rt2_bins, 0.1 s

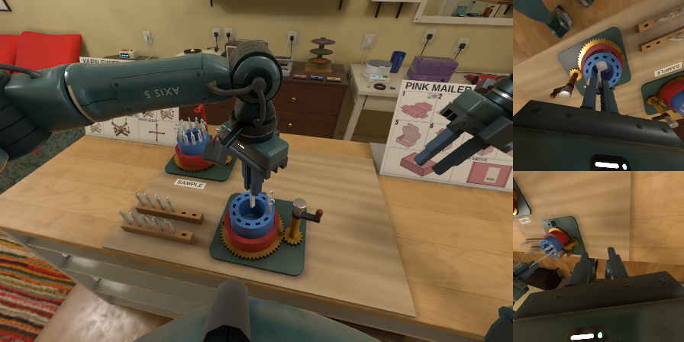R 385 -367 244, 5 38 -92, -24 -89 -38, 34. L 394 -29 207, 1 2 -100, 80 60 2, 9. Base. Head -6 43. Camera 112 -8 509, 73 -7 -68, -10 -100 0

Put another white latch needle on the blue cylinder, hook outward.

0 128 128 128 128 128 128 176 126 123 124 129 128 133 255 128 128 128 128 128
